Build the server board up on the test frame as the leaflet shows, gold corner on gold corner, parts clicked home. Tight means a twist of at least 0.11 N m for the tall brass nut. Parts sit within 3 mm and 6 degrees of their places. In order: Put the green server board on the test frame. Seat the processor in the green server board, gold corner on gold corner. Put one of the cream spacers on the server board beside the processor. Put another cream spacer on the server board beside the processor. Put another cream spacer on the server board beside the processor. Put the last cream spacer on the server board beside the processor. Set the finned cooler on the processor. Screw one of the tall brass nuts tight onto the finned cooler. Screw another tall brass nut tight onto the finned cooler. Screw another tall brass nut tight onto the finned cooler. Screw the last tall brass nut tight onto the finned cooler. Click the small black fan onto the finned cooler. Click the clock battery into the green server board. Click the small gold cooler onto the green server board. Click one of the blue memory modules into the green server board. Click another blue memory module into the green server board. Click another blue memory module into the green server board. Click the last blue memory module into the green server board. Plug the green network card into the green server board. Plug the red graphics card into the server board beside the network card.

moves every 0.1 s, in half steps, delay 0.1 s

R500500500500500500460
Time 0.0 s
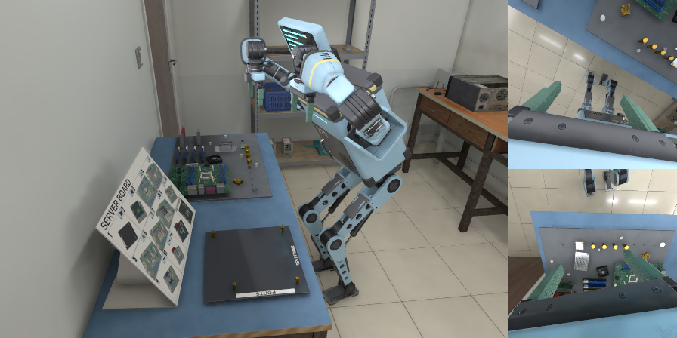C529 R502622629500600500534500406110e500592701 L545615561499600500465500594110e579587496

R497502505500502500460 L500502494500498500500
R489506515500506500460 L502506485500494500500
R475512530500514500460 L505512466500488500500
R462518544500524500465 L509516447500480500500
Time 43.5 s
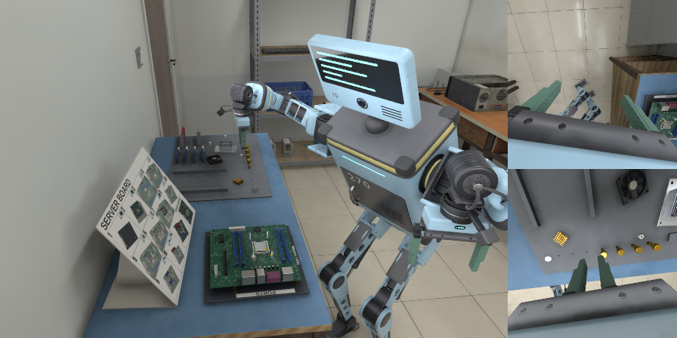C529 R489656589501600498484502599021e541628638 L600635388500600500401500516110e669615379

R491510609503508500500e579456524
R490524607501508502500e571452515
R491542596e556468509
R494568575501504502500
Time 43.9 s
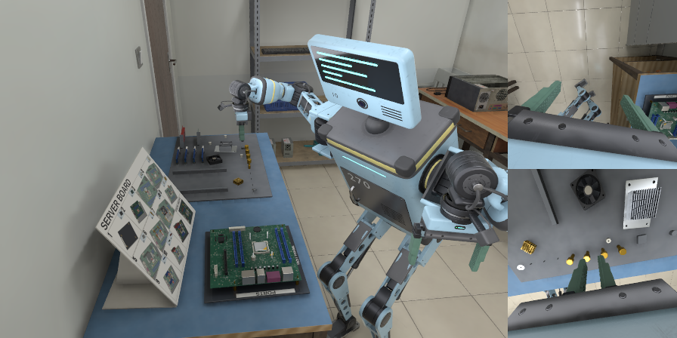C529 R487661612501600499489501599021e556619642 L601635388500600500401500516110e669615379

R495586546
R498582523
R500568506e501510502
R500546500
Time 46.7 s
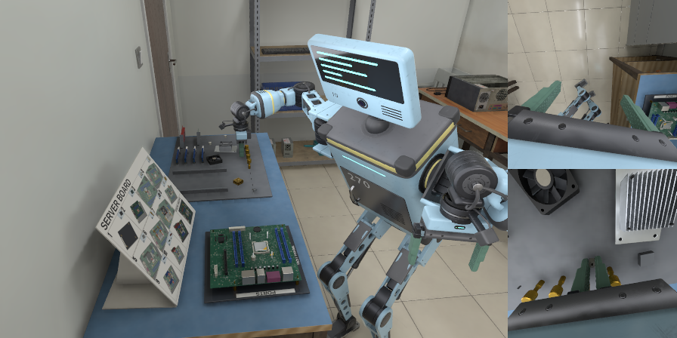C529 R486683618500600500491500600011e558620642 L600635388500600500401500516110e669614379

R499428496
R500414482499498498500
R504410465500496497500e485496498
R504426438502490499500e472500495
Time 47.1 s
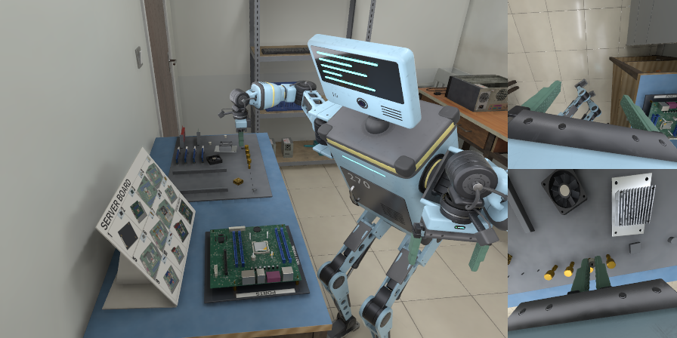C529 R486665614500600499489501599011e557619642 L601635388500600500401500516110e669615379

R504450417500486500500e461500492
R508478403499482498500e450506488
R509494394499480498500e441510485
R507500393500476500500e435512480
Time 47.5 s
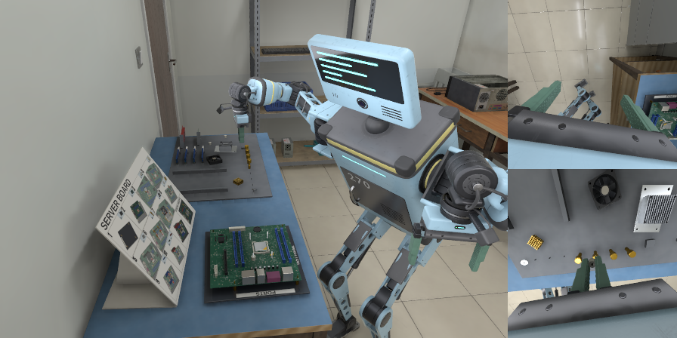C529 R487659594500600500477500597011e547620640 L600635388500600500401500516110e669615379

R510500393499474498500
R510500393499474498500
R509500394500472500500
R509500394498470501500
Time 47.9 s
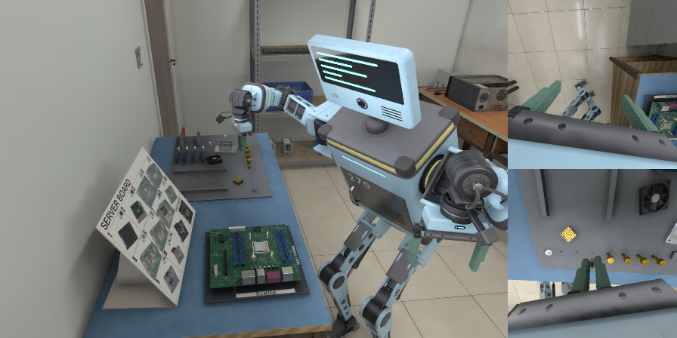C529 R489658571501600501457500590011e529623633 L600635388500600500401500516110e669615379

R509500394497470500500
R509502391499468498500
R509502394500468500500e413526422
R509500394500468500500
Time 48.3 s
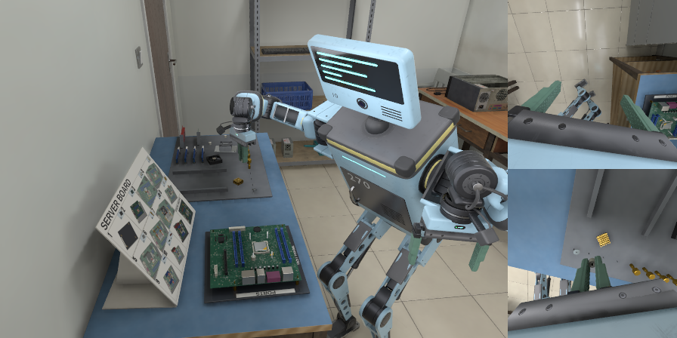C529 R491659547501600500437500577011e510629617 L600635388500600500401500516110e669615379

R509498394500468500500
R509500394499468498500e436514399
R510500393497468500500e448492404
R510500393498470501500e458472409
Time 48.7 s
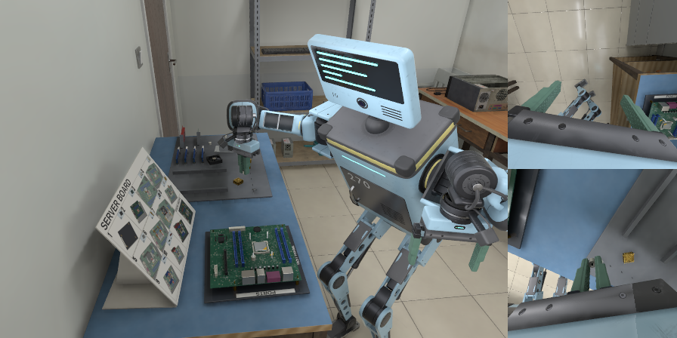C529 R493659524501600500420501560011e495631596 L600635388500600500401500516110e669615379

R509500394498470501500e467458407
R507500393498470501500e474460409
R507500396498472501500e480476404
R509500394498474501500e485480401
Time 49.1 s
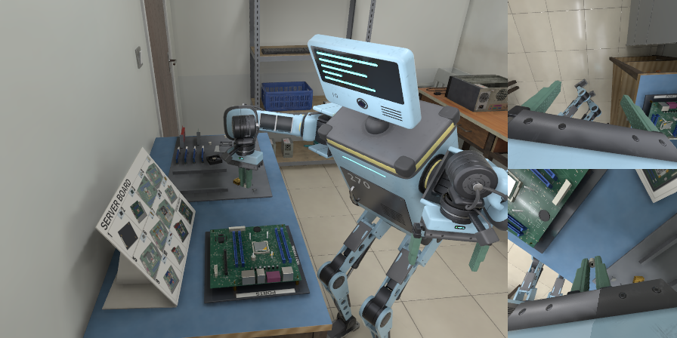C529 R494658504501600500410500543011e490625580 L600635388500600500401500516110e669615379

R509502394499474498500e493478400
R509500394499476498500e499482402
R508502397498478501500e505492400
R508514400498482501500e511502406
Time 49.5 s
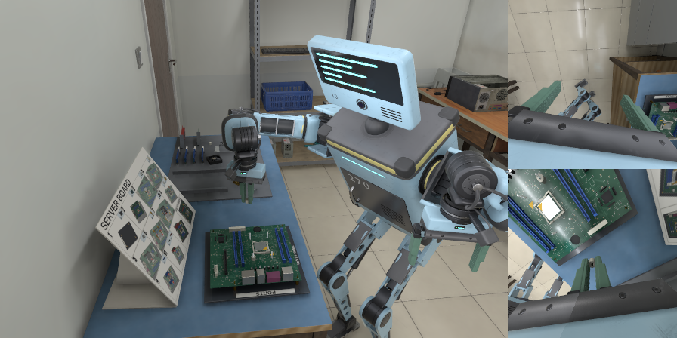C529 R496658478501600500403501523011e489620552 L600635388500600500401500516110e669615379

R507532411498486501500e513512417
R506544437497490500500e509520447
R502550466e505524472
R499538487
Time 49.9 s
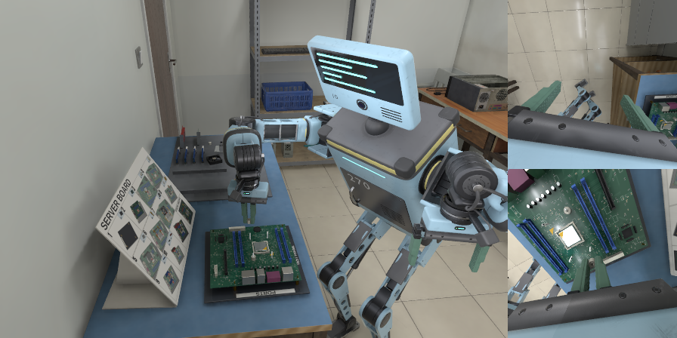C529 R497667463501600500401501516011e491624539 L600635388500600500401500516110e669615379

R499528496
R502518499500500500500
hold
hold
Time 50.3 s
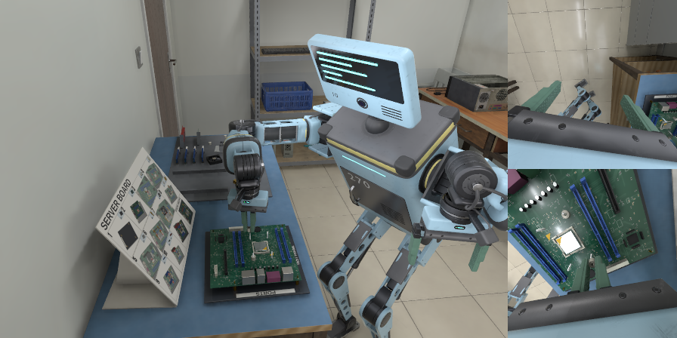C529 R497671463501600500401501516011e491625539 L600635388500600500401500516110e669615379

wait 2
R503504500501498502500
R503506500
R503508500
R501510502
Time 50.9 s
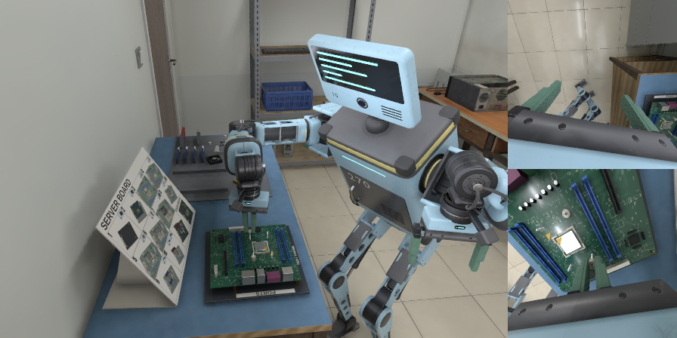C529 R497672463500600500401500515011e491626538 L600635388500600500401500516110e669615379

R500512500
R500512500
R500510500
R500510500
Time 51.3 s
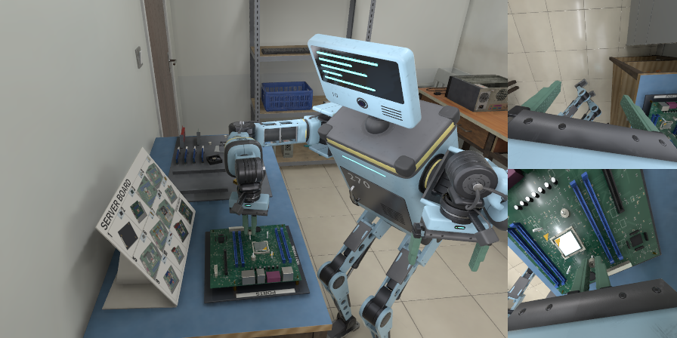C529 R498674463500600500401500515011e491627539 L600635388500600500401500516110e669615379

R500510500
R500510500
R500510500
R500510500
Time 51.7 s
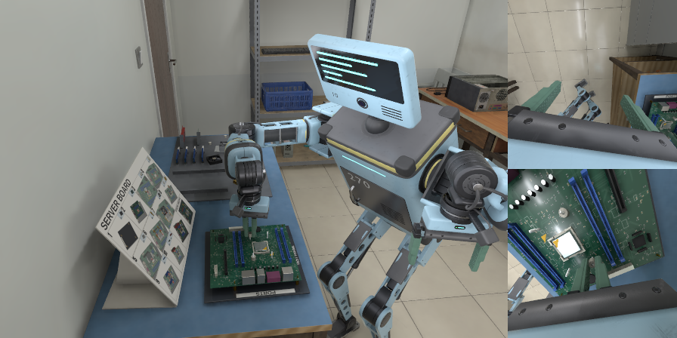C529 R498676463500600500401500515011e491628539 L600635388500600500401500516110e669615379

R500510500
R500510500
R500510500
R500508500
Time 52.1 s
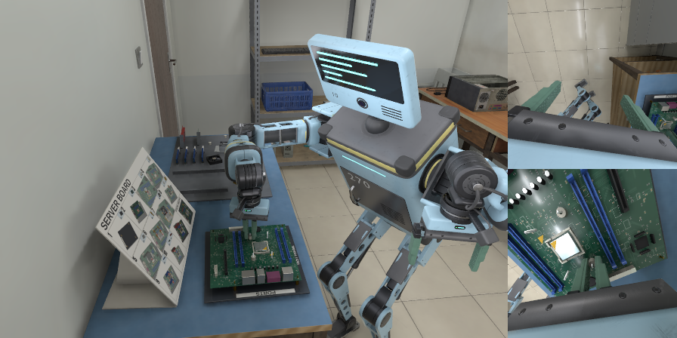C529 R498678463500600500401500515011e490629539 L600635388500600500401500516110e669615379

hold
hold
R500502500500500500510
hold
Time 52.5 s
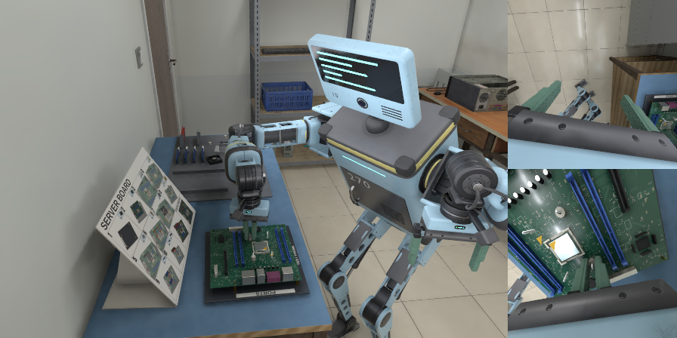C529 R498679463500600500401500515018e490630539 L600635388500600500401500516110e669615379

hold
hold
R500496500
R500488500
R500474500
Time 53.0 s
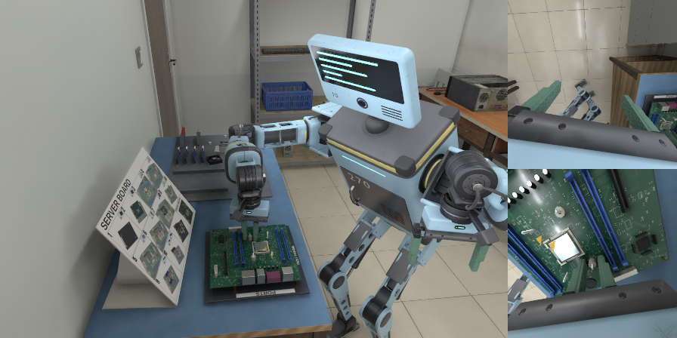C529 R498679463500600500401500515021e490629539 L600635388500600500401500516110e669615379

R500460500
R500460500
R500472500
R500484500
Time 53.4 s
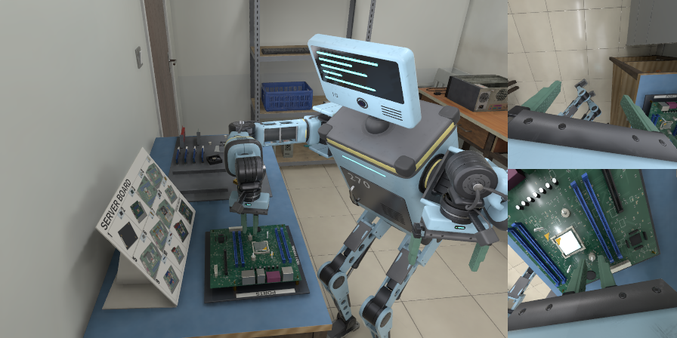C529 R498671463500600500401500515021e491625538 L600635388500600500401500516110e669615379

R500492500
hold
hold
hold
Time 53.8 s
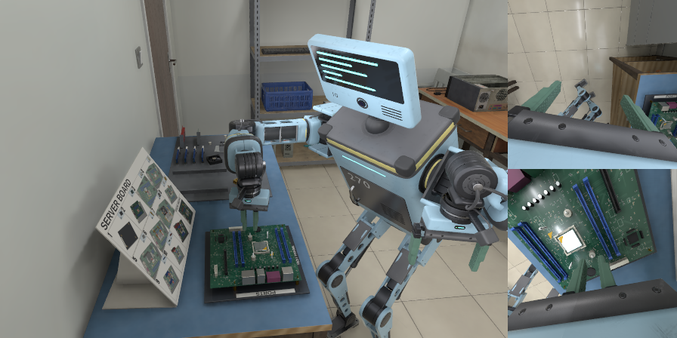C529 R498669463500600500401500515021e491625538 L600635388500600500401500516110e669615379

B499498500
B495491500
B491483501
B489478501
R498500504 B489478501
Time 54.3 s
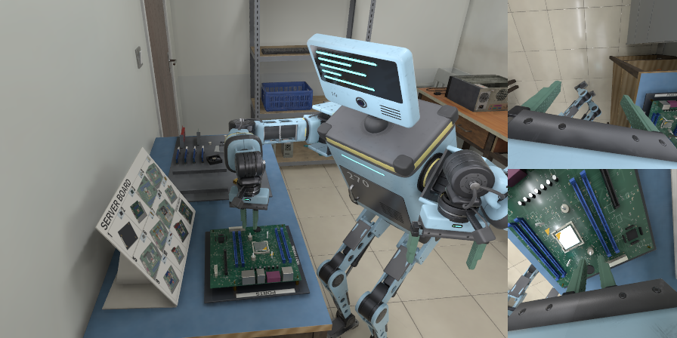C529 R497670468500600500401500515021e490625545 L600635393500600500401500516110e668615386

B492484501
B496493501
hold
hold
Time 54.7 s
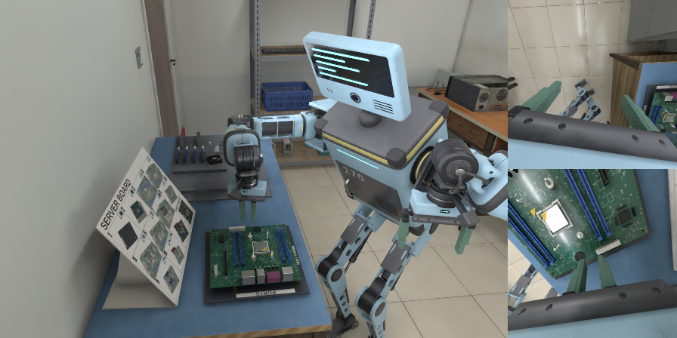C529 R496670475500600500401500514021e489625550 L599635400500600500401500516110e668615391

hold
hold
hold
hold
